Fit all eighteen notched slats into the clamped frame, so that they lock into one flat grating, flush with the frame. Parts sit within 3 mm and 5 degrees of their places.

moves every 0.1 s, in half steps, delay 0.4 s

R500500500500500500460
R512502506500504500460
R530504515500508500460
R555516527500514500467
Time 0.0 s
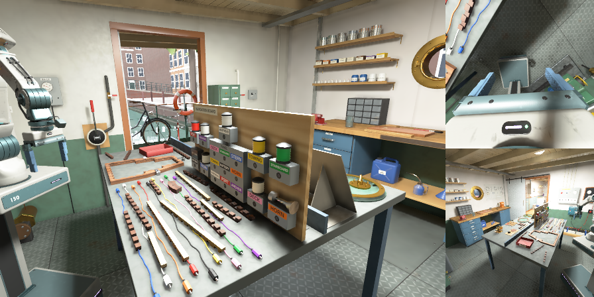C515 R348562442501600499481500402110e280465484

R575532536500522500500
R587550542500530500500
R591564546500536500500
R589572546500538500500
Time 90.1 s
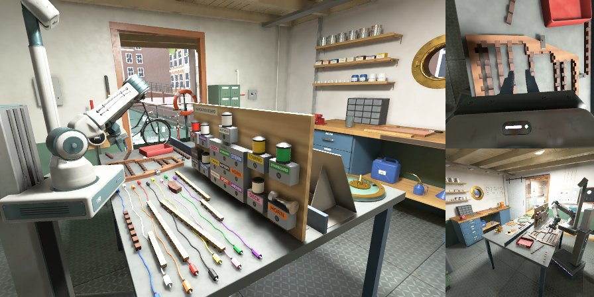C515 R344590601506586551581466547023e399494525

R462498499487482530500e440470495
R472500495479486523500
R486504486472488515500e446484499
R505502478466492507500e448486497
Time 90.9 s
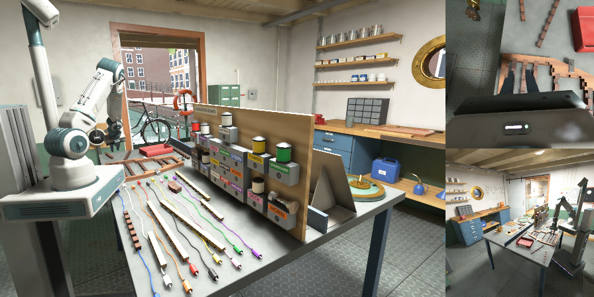C515 R328590601466581547574493566023e375477521

R567484470469514473500e466490491
R567480474473516473500e470490491
R563476478479516475500e476492493
R552476481483514478500e480494494
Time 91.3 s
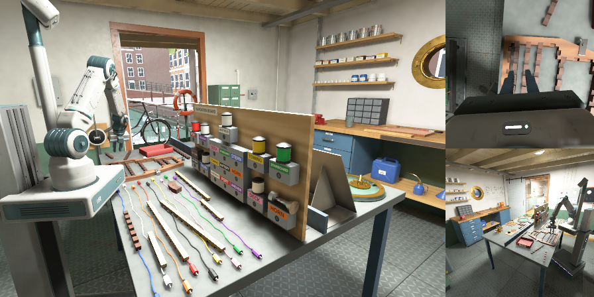C515 R335590596469591526574507567023e366474519

R540482485486510482500e486496496
R528486491492508486500
R516492496
R504498498498502498500
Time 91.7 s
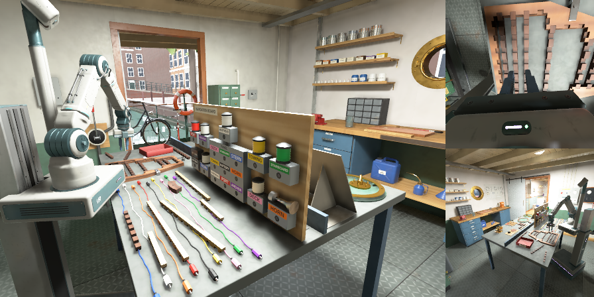C515 R350586589490599506583505556023e360472518

R500500498
hold
hold
R522500491500502500500
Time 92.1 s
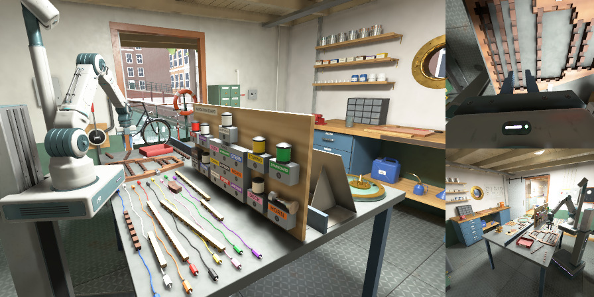C515 R356583587500600501586500551023e358471517

R549500479500506500500
R581500464500512500500
R601500452500514500500
R617504447500518500500
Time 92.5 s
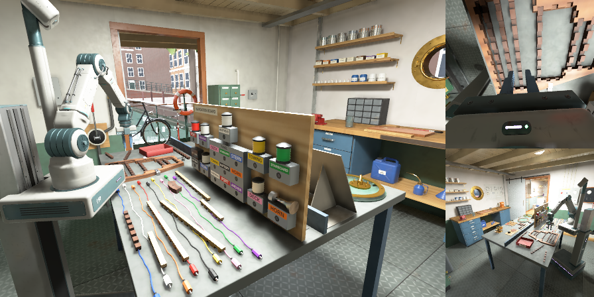C515 R356583587500600500586500550023e358471517

R623504445500520500500
R623504445500522500500
R623504445500522500500
R623506445500522500500
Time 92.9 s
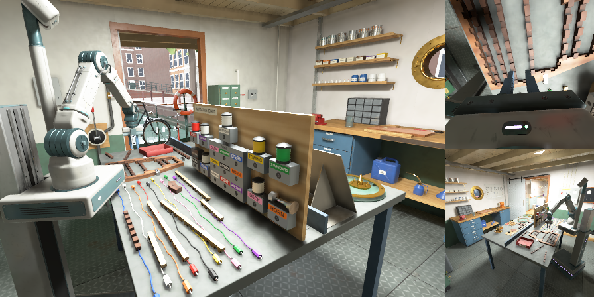C515 R368583582500600500589500545023e364469513

R623506445500522500500e542502485
R623504445500522500500
R621504447500522498500
R609504451500518498500
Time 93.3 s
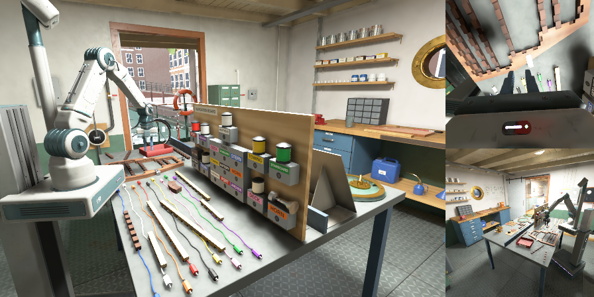C515 R397584570500600500595500530023e374467508

R593502458500514500500
R571500468500510500500
R551500479500506500500
R526500489
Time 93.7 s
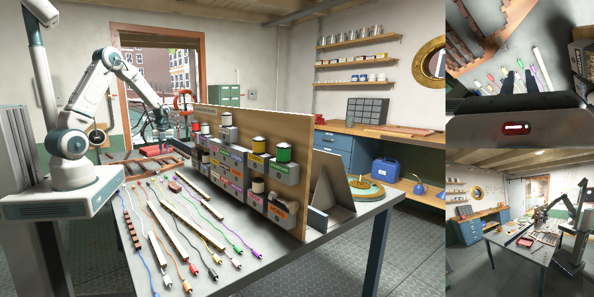C515 R422585559500600500599500515023e384468505

R508500496500502498500
hold
hold
B499500501
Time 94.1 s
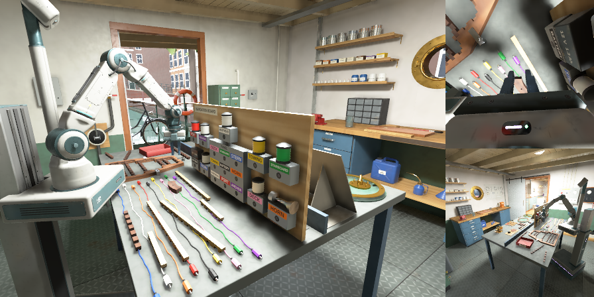C515 R438585552500600500600500507023e392470504

B494500507
B484500519
R496498502 B471499534
B458498549
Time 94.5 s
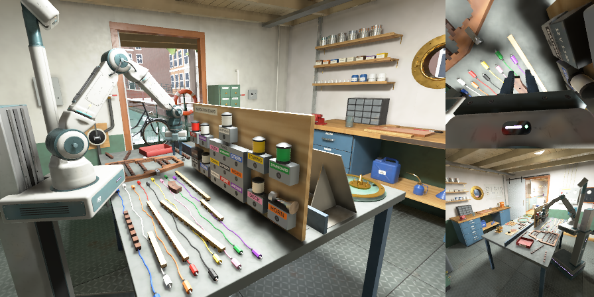C515 R439585551500600500600500506023e392470503

R494498502 B448497560
R496498500 B441496567
B436496573
R498498500500498500500 B432495576
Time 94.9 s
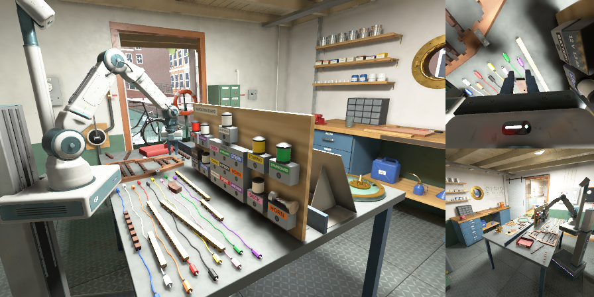C515 R430585555500600500599500511023e384470505

B431495577
B432495576
B436496571
B443496563
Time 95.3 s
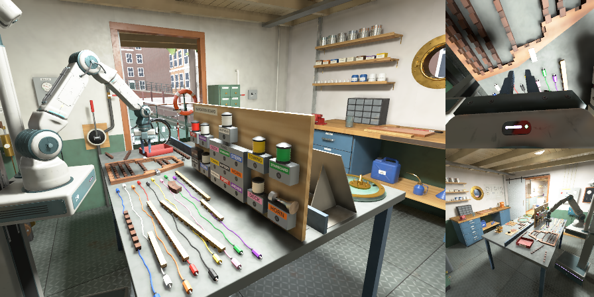C515 R386585566500600500596500529023e351470508

B452497554
R504502500 B461498543
B472499529
B485499515
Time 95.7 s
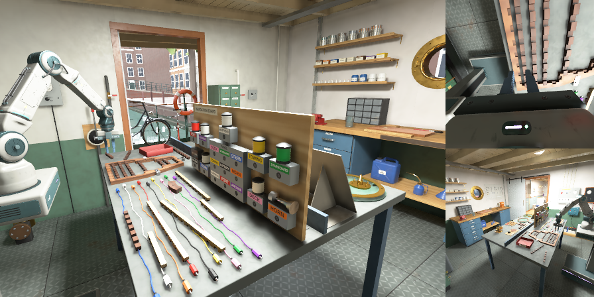C515 R333585568500600500587500550023e312470504

R506500500500502502500 B498499506
B511499506
B522499513
B533500523
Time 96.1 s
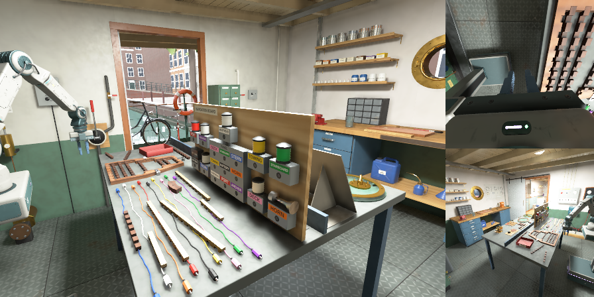C515 R301585563500600500579500561023e289470497

B543501532
B552502538
R500502502 B559502539
B565502541
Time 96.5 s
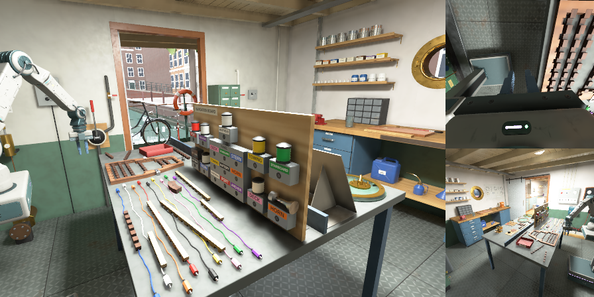C515 R302585565500600500579500561023e290470499

B569503542
B571503545
B570504545
B568503542
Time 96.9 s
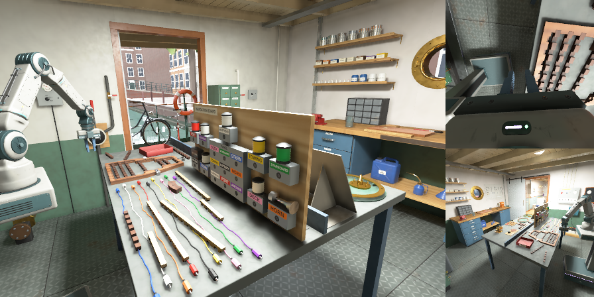C515 R305585580500600500573500568023e299470513

B564503539
B559503533
B551502530
B542502523
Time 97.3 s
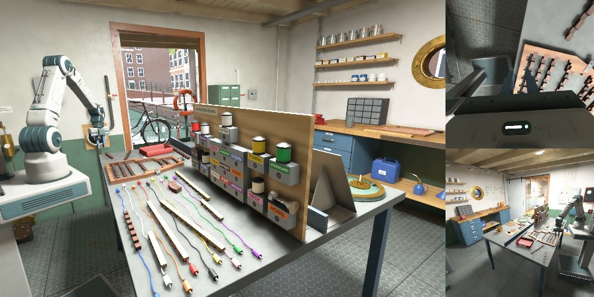C515 R308585600500600500565500576023e311470535

R500498498 B532501517
R502498498 B521501511
B509501504
hold
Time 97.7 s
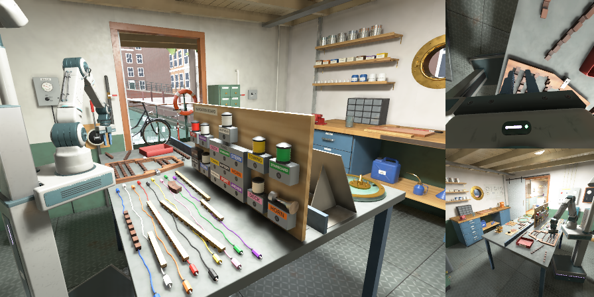C515 R309585621500600500556500583023e318470554

hold
hold
hold
hold
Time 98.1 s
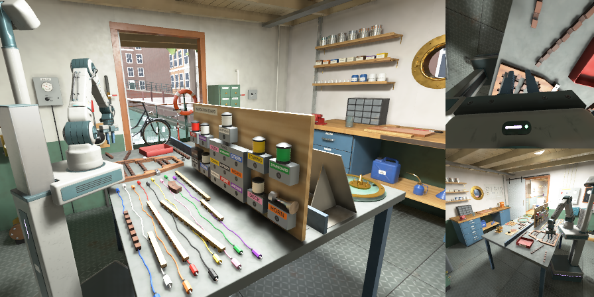C515 R309585629500600500553500585023e321470562

hold
R524500507500502500500 B500500500
R552502515500504500500
R587504526500508500500
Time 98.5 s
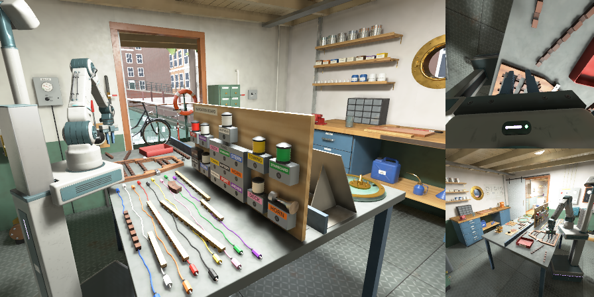C515 R309585629500600500553500585023e321470562

R607506533500512500500
R623510539500514500500
R629514539500516500500
R631516541500516500500
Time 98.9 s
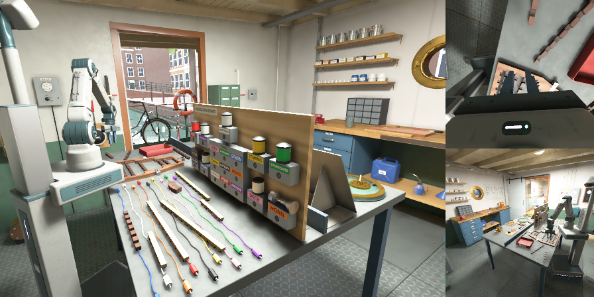C515 R312585629500600500554500584023e323470563

R631518539500516500500
R631518539500518500500
R631520541500518500500e555544537
R629520541502518500500e555550537
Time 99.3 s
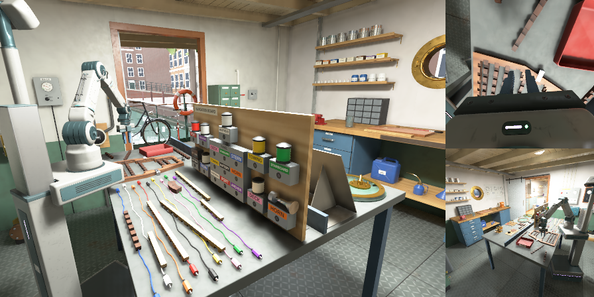C515 R338587638500600500562500579023e333474569

R629520541502516498500
R631518539504516494500
R633518541508516490500
R635516543517516478500
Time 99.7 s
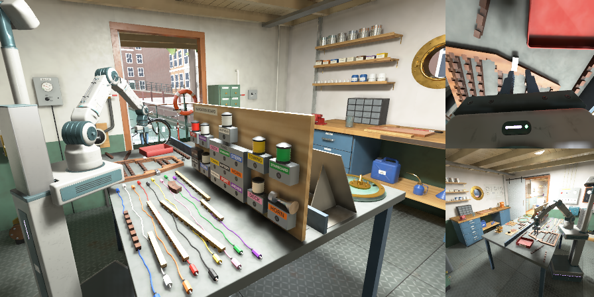C515 R365591646499600499571501570023e345482577

R637512543523516469500
R623506539521514469500
R603502533517510476500
R569508524510506486500
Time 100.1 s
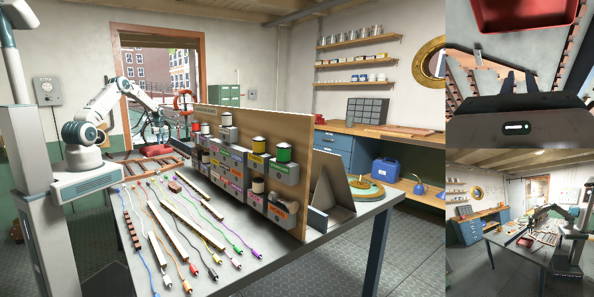C515 R392595655503600502579497562023e357494584

R538514515
R516514506
R506512502500500498500
hold
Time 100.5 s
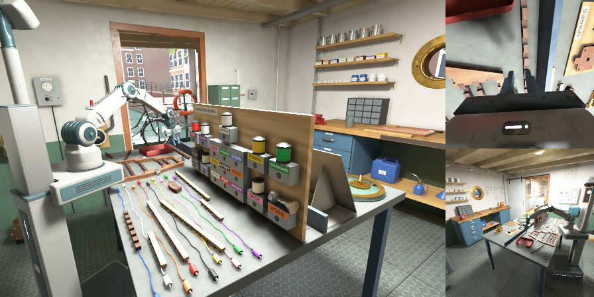C515 R417597663522597514581474552023e363502587

hold
hold
hold
R491512522
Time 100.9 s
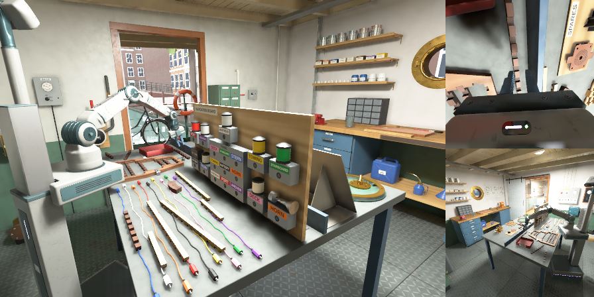C515 R422599665525596515581471550023e365506589

R485528542
R481556554
R485568548500502500500
R489566530
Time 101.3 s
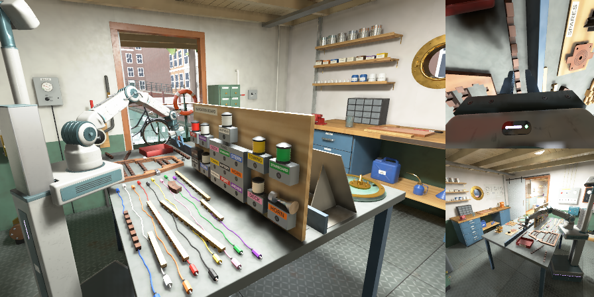C515 R422600665525596516581471550023e365506589

R496550514
R500534502
R502522500
hold
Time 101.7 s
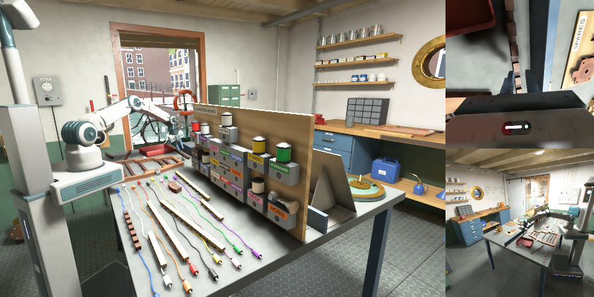C515 R419609674525596515581471550023e365519594

hold
hold
R500500498500500500477
hold
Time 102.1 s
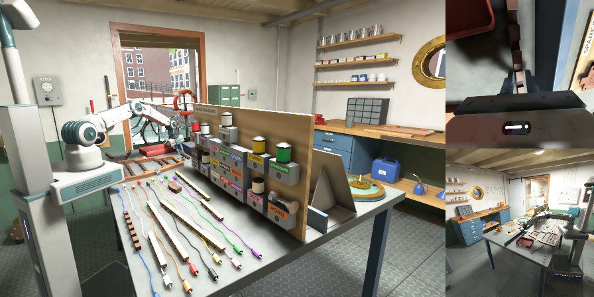C515 R418617676525596515582471550023e366526596

hold
hold
hold
hold
R500478500
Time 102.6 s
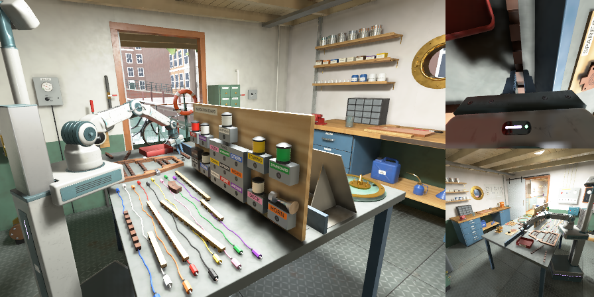C515 R418617676525596515582470550015e366526596

R498450500
R492412498
R484390490e474420481
R471378477e463400473
R457380461498500504500e461392463
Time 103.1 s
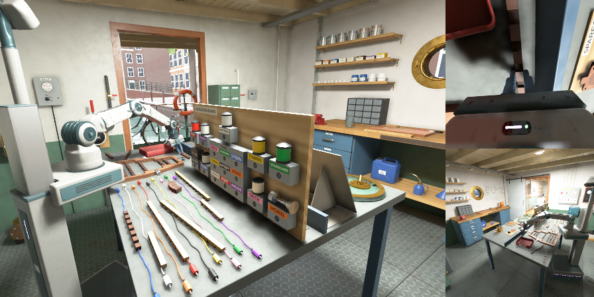C515 R418616676525596515582471550015e366525596

R450394435490500518500e481400454
R444412413481500532500
R439444394477500535500
R429470384479500531500
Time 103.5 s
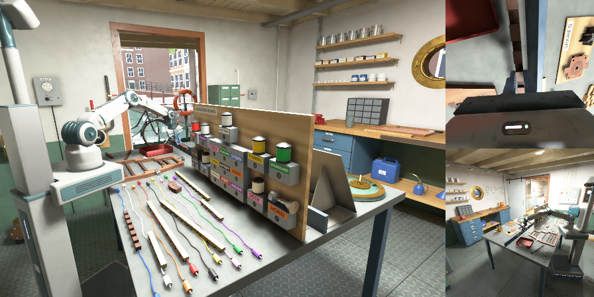C515 R415596674525596516582471550015e361510592

R423488380488500520500
R421496382
R421500384
R421502386
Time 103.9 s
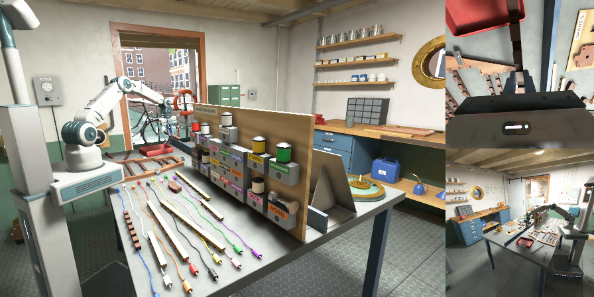C515 R406579660512599508585486552015e359490581

R423508386e456440427
R423516386e460450433
R425530390
R431546396
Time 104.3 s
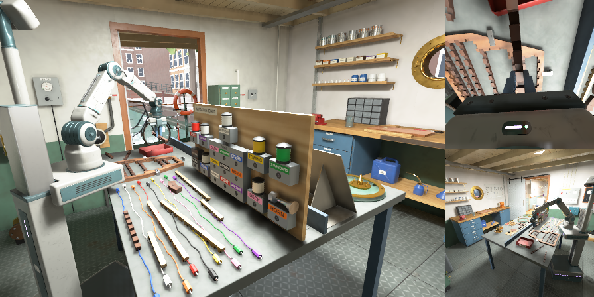C515 R389576633500600501585499552015e353473566

R440570410
R450588427
R467596453
R483588476
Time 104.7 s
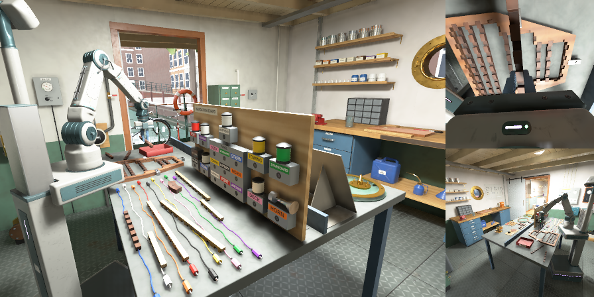C515 R373580610500600501585499552015e345462551

R494568490
R498546496
R500526498
R500514500
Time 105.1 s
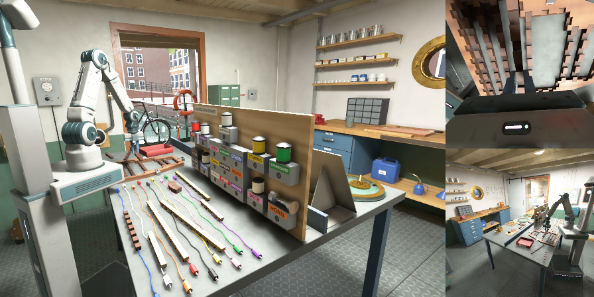C515 R363597595500600501585499552015e344463553

R500508500
hold
R502500500
hold
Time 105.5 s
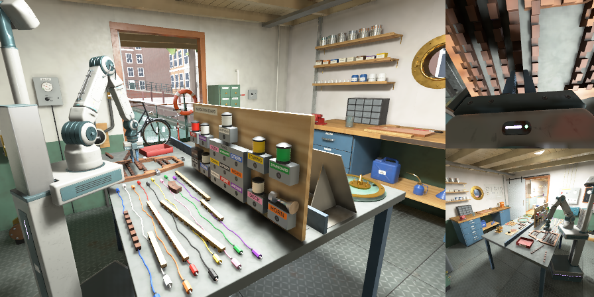C515 R362607594500600501585500552015e347468562

hold
R500500500
hold
R500504500
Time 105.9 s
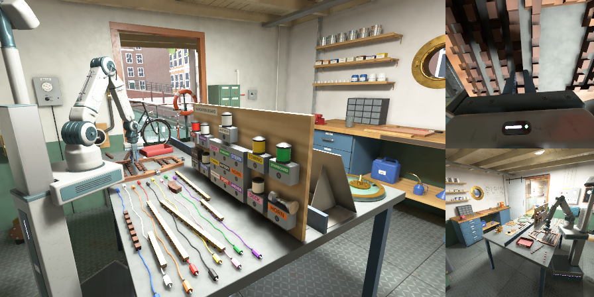C515 R362609594500600501585500552015e348469563

R500508500
R500510500
R502508500
R502508498
R500508500
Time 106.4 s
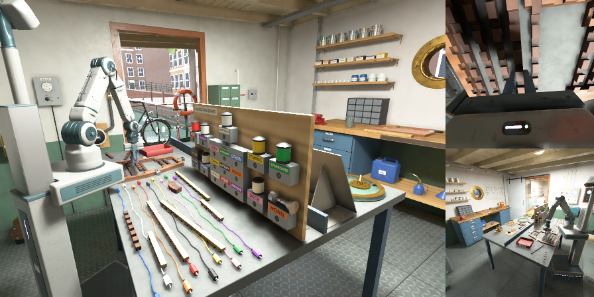C515 R362609594500600501585500552015e348469563

R500510500
R500510500
R500510498
R500510500
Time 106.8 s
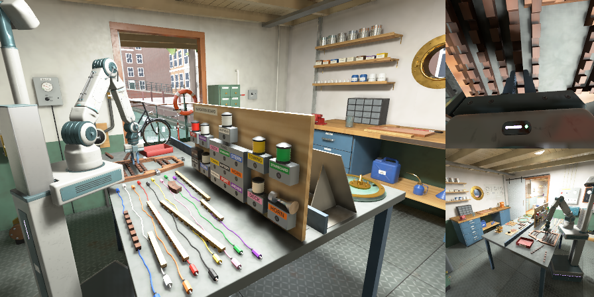C515 R362611594500600501585500552015e349471564

R500510500
R502510500
R502510500
R500510500
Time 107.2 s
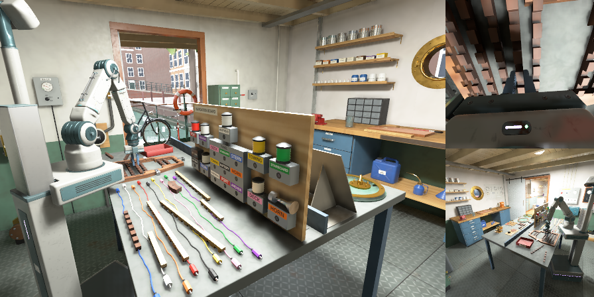C515 R362613594500600501585500552015e350472566

R500510500
R500498500
hold
hold
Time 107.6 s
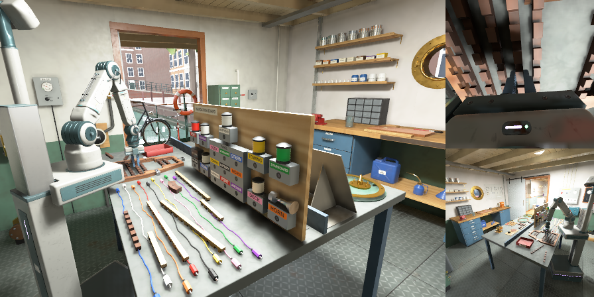C515 R363616594500600501585500552015e351474568

hold
hold
hold
R500500498
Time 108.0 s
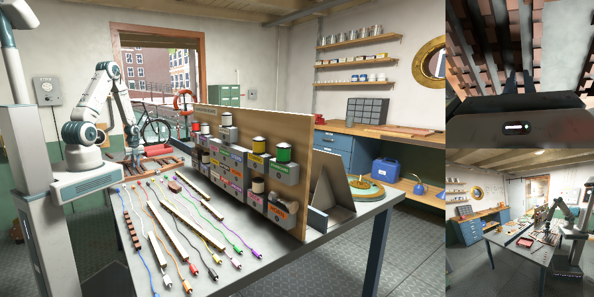C515 R362616594500600501585500552015e351474568

R500504496
R500506494498498500500
R502506496
R506506500
R506506504
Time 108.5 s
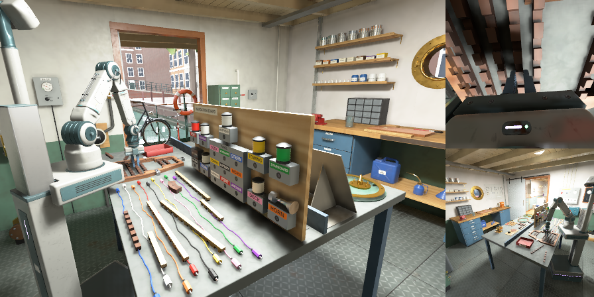C515 R362616594500600501585500552015e351474568

R502506506
R498506506
R496504502
R498502500
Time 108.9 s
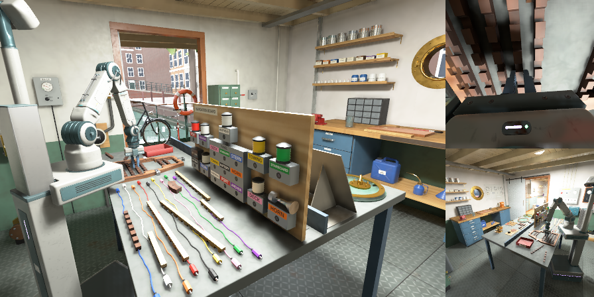C515 R362617593500600499585500553015e351475569

R502502500
hold
hold
R502502500502500500510
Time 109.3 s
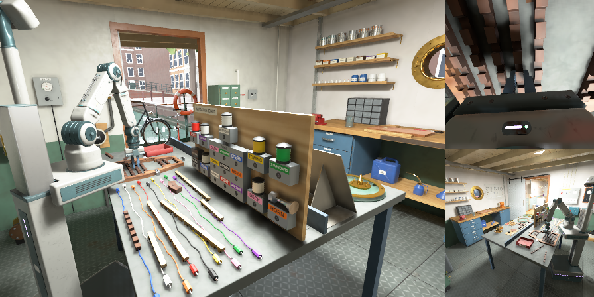C515 R362618594500600500585500553015e351475570

R502500500502500500508
hold
R500500500
R500496500
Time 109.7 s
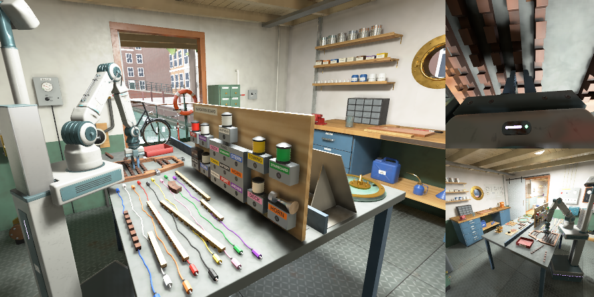C515 R362618594500600499585500553015e351476570

R500476500
R504450500500502500500
R518422496500508500500
R542410489500518500522
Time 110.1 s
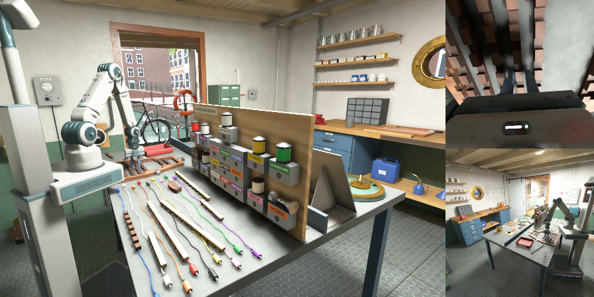C515 R363618594500600500585500553023e352476570

R577422478500532500500
R605446469498544500500
R621472457498550500500
R621490449500552500500
